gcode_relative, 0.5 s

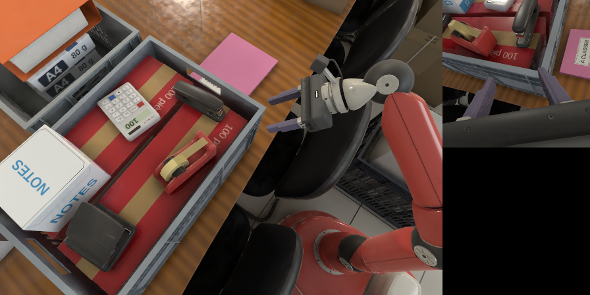R 520 -35 287, 64 44 -63, 50 -86 -10, 66. Camera 454 265 808, 20 -29 -94, -79 -61 2

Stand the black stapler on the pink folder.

G91 G1 X93.8 Y32.7 Z17.9 A-3.9 B-1.8 C-18.3 S66.1
